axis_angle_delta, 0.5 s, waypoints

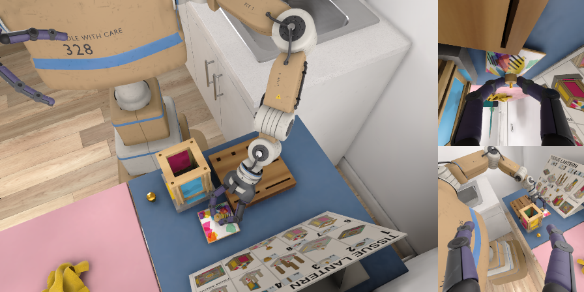R 273 -68 428, 8 82 -56, 94 -25 -23, 126, tips 0 -74 146, 0 74 147. L 523 200 49, 32 -59 -75, 88 48 0, 16, tips 0 16 145, 0 -16 146. Base. Camera 800 174 872, -51 8 -85, 22 98 -4

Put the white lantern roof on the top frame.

right position: 0.0 0.0 0.0
left position: 0.0 0.0 6.9; gripper: 0.1; thumb: 0.0 -1.3 -0.5; index: 0.0 2.0 -0.8
base: 0.0 0.0 0.0
